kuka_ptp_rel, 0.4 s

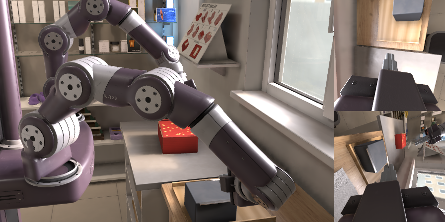R joints 33 40 40 51 -131 -96 -51, 469 -254 174, -2 91 -42, -1 42 91, 0. L joints -5 -2 41 94 41 31 -127, 477 76 215, 33 -37 -87, -92 8 -38, 0. Torso joints 686. Base. Camera 169 -966 598, 20 93 -31, 98 -20 1

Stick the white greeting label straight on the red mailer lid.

R: PTP_REL {A1 -0.36, A2 -0.70, A3 0.34, A4 0.53, A5 0.11, A6 0.47, A7 0.04}
R: GRIP(0.2)
L: PTP_REL {A1 0.68, A2 -0.15, A3 0.28, A4 -0.09, A5 0.52, A6 0.37, A7 -0.98}
SET_base({forward 0.0, left 32.9, turn_left 0.00})
